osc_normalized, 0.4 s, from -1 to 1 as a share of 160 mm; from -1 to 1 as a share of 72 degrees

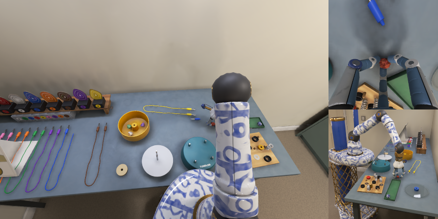R 545 37 16, -1 1 -100, 74 -68 -1, 23, tips 0 -16 146, 17 10 146, -19 11 146. Base. Head 19 52. Camera 11 175 753, 58 20 -79, 32 -95 0

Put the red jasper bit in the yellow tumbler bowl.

[-0.087, 0.266, 0.240, 0.023, -0.054, 0.017, 0.89, 0.000, 0.000, 0.000, 0.000, 0.000, 0.000, 0.000, 0.000, 0.000, 0.000, 0.000, 0.000, 0.000, 0.000]
